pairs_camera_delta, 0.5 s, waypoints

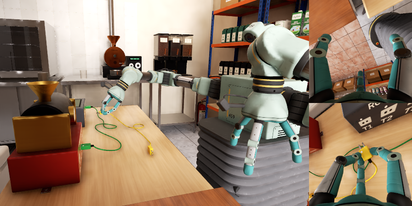R -261 45 1082, -55 82 -15, 37 40 84, 14, tips 0 -5 147, 29 17 146, -4 4 147. L 243 120 490, -1 98 22, -36 -21 91, 142, tips 0 82 147, 71 -41 147, -71 -41 147. Base. Camera 1209, 1 -98 -22

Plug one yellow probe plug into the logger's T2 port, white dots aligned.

R: position x=-62 y=-2 z=+59 rotation rx=-0.5 ry=+15.5 rz=+4.4 grip=+2 thumb thumb_x=+0 thumb_y=+21 thumb_z=-13 index index_x=-23 index_y=-14 index_z=-11 middle middle_x=+25 middle_y=-16 middle_z=-21 | L: position x=+0 y=+0 z=+0 | base forward=+0 left=+0 turn_left=+0.0
